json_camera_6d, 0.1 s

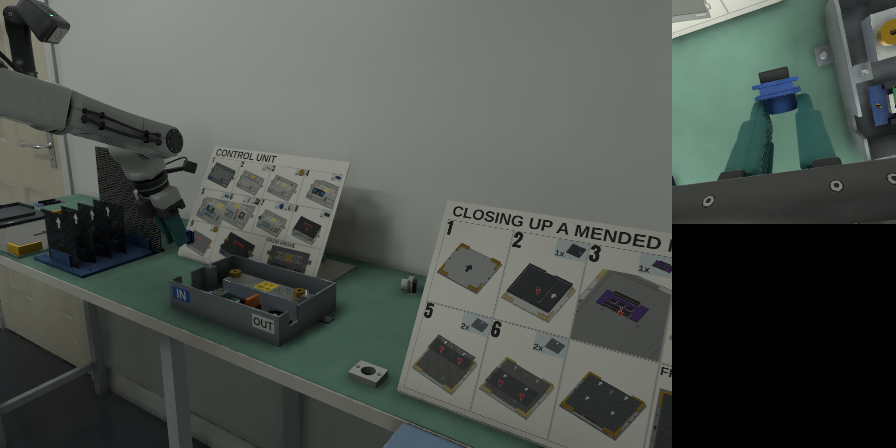R -344 29 1080, 20 83 52, 78 19 -59, 24. Base. Camera 452, 1 -96 -29
{"arm": {"position": [-0.344, 0.029, 1.080], "rotation": [0.590, -0.528, 0.611, 0.782, 0.187, -0.594], "gripper": 0.024}, "base": [0.000, 0.000, 0.000]}

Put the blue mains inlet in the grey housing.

{"arm": {"position": [-0.340, 0.027, 1.069], "rotation": [0.811, -0.453, 0.371, 0.514, 0.250, -0.820], "gripper": 0.000}, "base": [0.000, 0.000, 0.000]}
